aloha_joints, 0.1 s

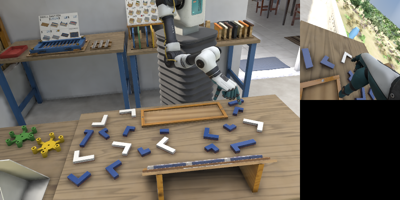R joints 19 11 97 23 -77 -19, 544 -251 926, 7 0 -100, 93 37 7, 72, tips 15 -12 123, 15 106 124, 6 44 74, -10 40 67, -21 39 60. Torso joints 423. Base. Camera 1148 -1052 1536, -73 45 -52, 56 82 -8
[0.339, 0.188, 1.693, 0.410, -1.344, -0.339, 0.75, 0.015, -0.012, 0.123, 0.015, 0.106, 0.124, 0.006, 0.044, 0.074, -0.010, 0.040, 0.067, -0.021, 0.039, 0.060, 0.423, 0.000, 0.000, 0.000]

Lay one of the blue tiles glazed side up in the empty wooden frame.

[0.367, 0.115, 1.658, 0.366, -1.377, -0.386, 0.75, 0.015, -0.012, 0.123, 0.016, 0.106, 0.124, 0.006, 0.044, 0.074, -0.010, 0.040, 0.067, -0.022, 0.039, 0.059, 0.423, 0.000, 0.000, 0.000]
